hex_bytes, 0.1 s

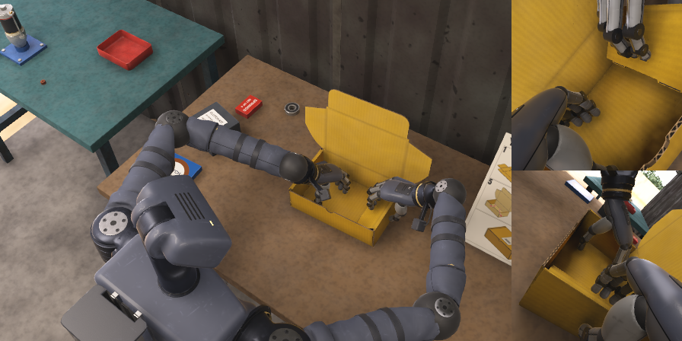R 207 1323 931, -21 97 15, -79 -26 56, 43, tips 15 19 124, 21 77 125, 4 77 125, -12 75 121, -27 77 109. L 82 1352 1010, 2 100 1, -82 2 -57, 67, tips 15 -6 125, 21 -88 125, 4 -88 125, -12 -89 121, -27 -90 109. Base. Camera 1370, -7 77 64, 100 9 0

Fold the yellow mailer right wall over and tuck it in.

7FB7ED819872800804A0B8008008007FF7F17FF8007F27FF8008008008007F08008008008008008008005638027FF7F0800800800800800800800800800800800800800800800
